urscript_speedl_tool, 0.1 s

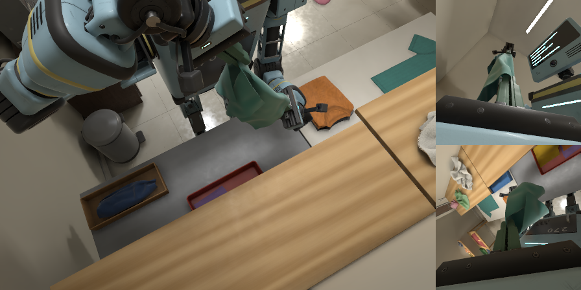R 17 378 312, 52 83 20, -83 55 -9, 2. L 121 597 362, -44 -88 -20, -18 -13 97, 2. Base. Camera 1045, -5 93 37, 100 6 0

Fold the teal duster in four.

speedl(in_tool([-0.001, 0.038, -0.004, 0.07, 0.02, -0.08]), a=5) # right
rq_move(248) # right
speedl(in_tool([0.007, 0.012, 0.003, 0.12, -0.12, -0.56]), a=5) # left
rq_move(249) # left
set_base([0.000, 0.000, 0.00])
